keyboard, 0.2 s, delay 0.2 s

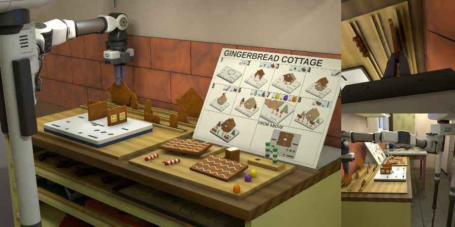R -199 406 2006, 0 100 0, 70 0 71, 7. Base. Camera 1360, -1 26 97, 100 2 0

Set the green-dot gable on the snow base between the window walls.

> r40 s9 x7
